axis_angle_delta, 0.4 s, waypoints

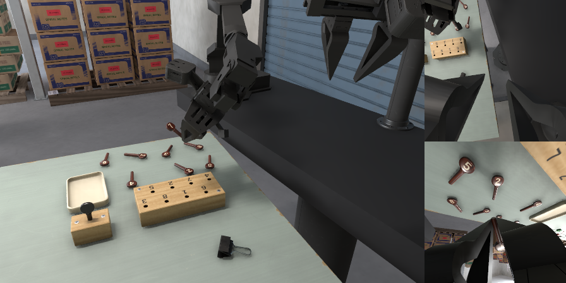R 359 -126 87, 30 -56 -77, 79 60 -13, 6. L 250 161 274, -10 -30 -95, -84 53 -8, 33. Camera 602 426 381, -43 -78 -45, -87 49 -1

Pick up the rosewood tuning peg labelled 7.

right position: -4.1 0.0 1.9; rotation: -0.82 -0.17 0.55 27.4; gripper: 0.0
left position: 0.3 -0.4 -0.1; rotation: 0.73 0.69 0.05 0.2
